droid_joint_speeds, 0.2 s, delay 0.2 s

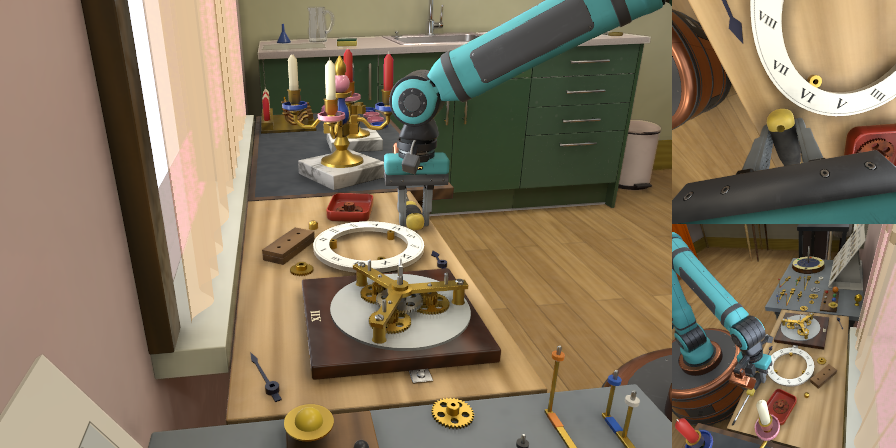R joints 6 5 114 0 60 70, 660 -61 16, 1 0 -100, 97 24 0, 32. Camera 548 897 417, 24 -89 -39, -97 -25 -3

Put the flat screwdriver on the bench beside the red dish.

[0.00, 0.00, 0.00, 0.00, 0.00, 0.00, 0.60]
